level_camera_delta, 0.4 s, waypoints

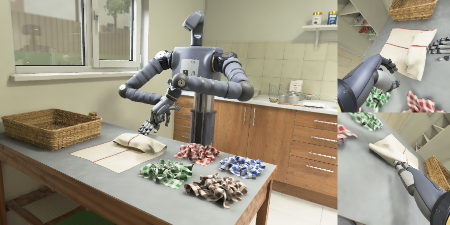R -62 436 1394, -4 100 -5, -57 -7 -82, 29, tips 55 104 75, 27 143 97, 4 153 102, -17 144 97, -40 123 85. L -20 301 1153, 15 96 22, 95 -20 24, 27, tips 15 -26 124, 24 -67 126, 6 -68 126, -10 -40 66, -22 -40 60. Base. Camera 463, 1 21 98, 100 -4 0

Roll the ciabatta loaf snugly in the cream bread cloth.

R488477483500500500501t500500500i500500500m500501500r500500500l500500501 L500499500500500500501t500500500i500501500m500499500r500500500l500500500 B500500500
